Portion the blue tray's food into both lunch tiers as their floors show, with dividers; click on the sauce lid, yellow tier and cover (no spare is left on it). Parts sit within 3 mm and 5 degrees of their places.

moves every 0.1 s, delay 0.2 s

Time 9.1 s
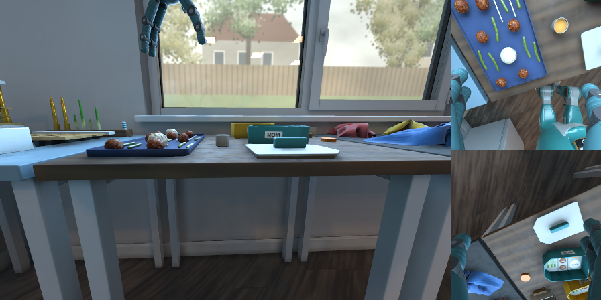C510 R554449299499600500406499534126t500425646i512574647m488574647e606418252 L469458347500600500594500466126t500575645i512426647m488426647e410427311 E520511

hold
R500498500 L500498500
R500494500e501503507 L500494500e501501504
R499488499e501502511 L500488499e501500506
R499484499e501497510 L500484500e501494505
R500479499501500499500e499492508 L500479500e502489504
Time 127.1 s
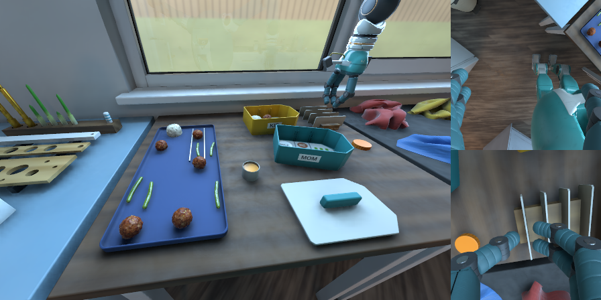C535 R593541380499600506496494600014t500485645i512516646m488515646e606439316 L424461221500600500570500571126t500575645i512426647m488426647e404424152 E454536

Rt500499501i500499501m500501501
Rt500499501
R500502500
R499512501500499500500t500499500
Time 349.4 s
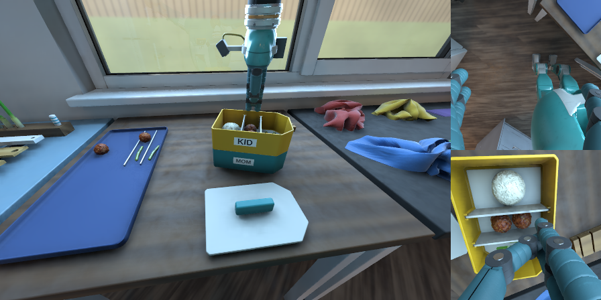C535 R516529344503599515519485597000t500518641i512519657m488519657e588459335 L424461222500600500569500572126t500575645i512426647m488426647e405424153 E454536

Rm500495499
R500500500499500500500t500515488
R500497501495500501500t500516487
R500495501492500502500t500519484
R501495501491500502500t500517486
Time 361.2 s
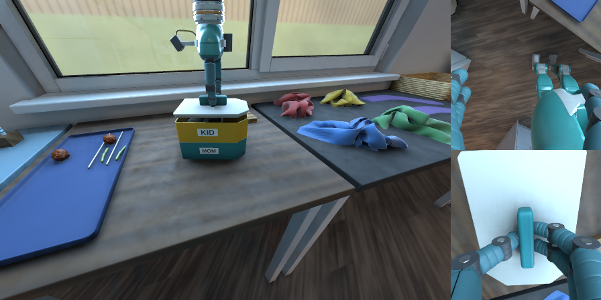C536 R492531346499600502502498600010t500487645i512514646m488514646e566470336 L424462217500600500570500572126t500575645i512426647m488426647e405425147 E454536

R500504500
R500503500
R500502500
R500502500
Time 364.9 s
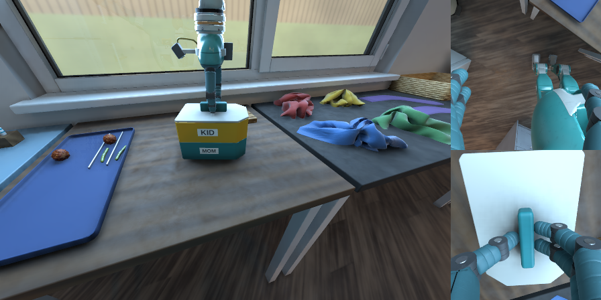C536 R492533348498600504502496600017t500483645i512517647m488517646e567471338 L425461219500600501570500572126t500575645i512426647m488426647e405424150 E454536

Rt500498501
hold
Rt500499500
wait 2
R500496500t500499500
R501490500
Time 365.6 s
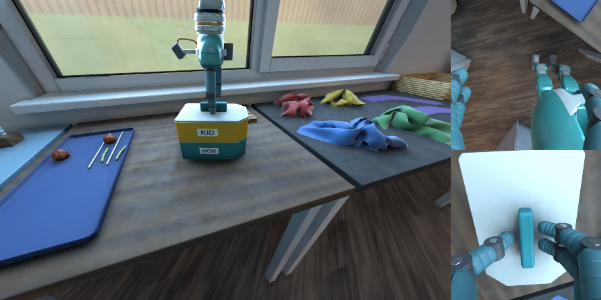C536 R492534346498600503502497600027t500478645i512522647m488522647e567472335 L424462217500600500570500572126t500575645i512426647m488426647e405425147 E454536

R500483500e501489500
R501479499
R503475495
R507472491
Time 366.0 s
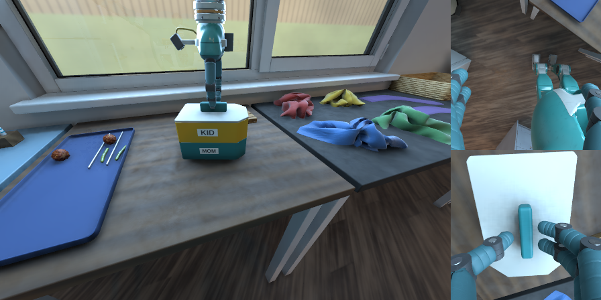C536 R492528346498600504502496600028t500477645i512522647m488522647e567470335 L424462216500600501570500572126t500575645i512426647m488426647e405425147 E454536

R508468489
R508469489
R507475491
R505482493
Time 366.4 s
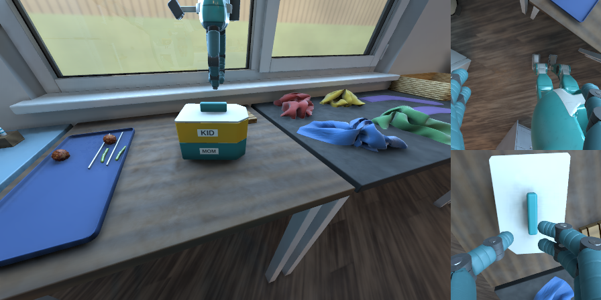C536 R495516342498600504502496600028t500477645i512522647m488522647e569464335 L424462217500600500570500572126t500575645i512426647m488426647e405425147 E454536

R502491497
R500497499
R500500500
hold
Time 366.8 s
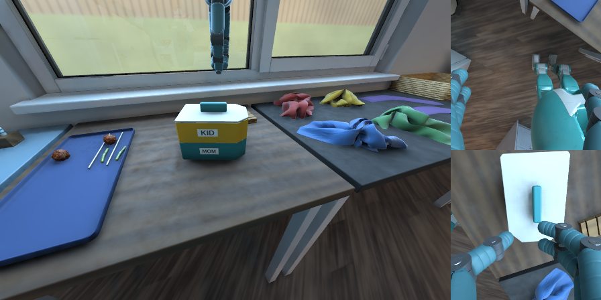C536 R497508342498600504502496600028t500477645i512522647m488522647e572459337 L425461220500600500570500572126t500575645i512426647m488426647e405424150 E454536

hold
hold
hold
hold
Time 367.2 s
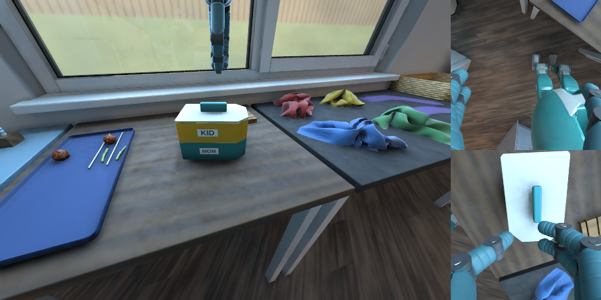C536 R496509339498600503502497600028t500477645i512522647m488522647e571460335 L424462217500600500570500572126t500575645i512426647m488426647e405425147 E454536

hold
hold
hold
hold
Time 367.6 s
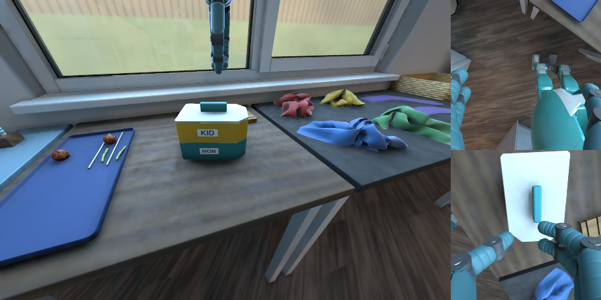C536 R496509339498600503502497600028t500477645i512522647m488522647e571460334 L424462217500600500570500572126t500575645i512426647m488426647e405425147 E454536

done
